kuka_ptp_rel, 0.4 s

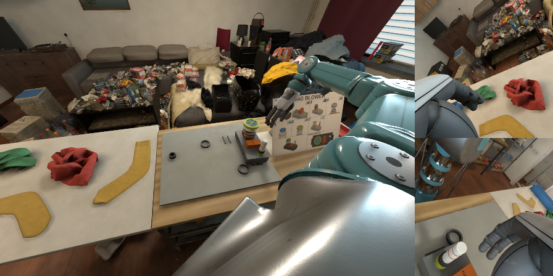R joints 96 98 -96 68 126 -98 -109, 263 -603 220, 2 0 -100, 17 98 0, 57, tips 15 10 124, 21 83 125, 4 83 125. L joints 125 50 -73 101 89 -103 50, 450 249 526, 0 0 -100, -100 0 0, 96, tips 15 12 123, 21 -106 124, 4 -106 125. Torso joints 385. Head -42 45. Camera 105 -54 595, 53 -47 -70, -67 -75 0

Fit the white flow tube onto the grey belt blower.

END
